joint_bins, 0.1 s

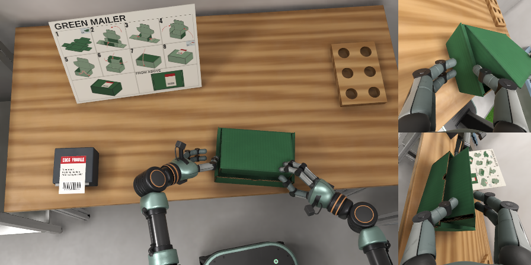R joints -29 0 105 81 -43 -68, 399 -81 136, 69 67 -28, 47 -12 87, 28, tips 0 -21 144, 12 24 146, -12 25 146. L joints 3 8 84 59 -71 54, 497 119 91, 31 -73 -61, -51 -67 54, 30, tips 0 24 145, 12 -23 147, -12 -23 147. Torso joints 850. Base. Camera 215 200 1322, 28 -5 -96, -18 -98 0

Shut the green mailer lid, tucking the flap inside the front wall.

127 128 133 112 121 158 66 128 127 128 128 129 128 128 129 128 128 128 128 128 128 128 31 128 128 128 128 128 128 128 128 128 128 128 128 128
